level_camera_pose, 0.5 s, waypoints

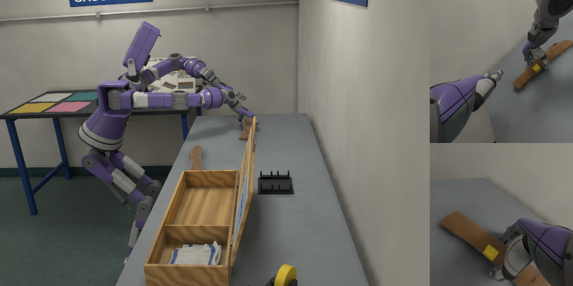R 139 752 2116, 0 100 6, 100 0 -1, 52, tips 15 13 125, 21 81 125, 4 80 125, -12 81 122. L 39 663 2325, 12 99 2, -95 11 28, 29, tips 56 -104 74, 27 -143 96, 5 -154 102, -18 -145 98. Base. Camera 1628, -2 37 93, 100 6 0
R535688779500600506600500499052t500500500i500500500m500500500r500500500 L510666831512599502405511528029t500500500i500500500m500500500r500500500 B500500500

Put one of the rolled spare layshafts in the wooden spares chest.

R534688780500600506600500499044t500505500i500495500m500495500r500495500 Lm500501499r501500500
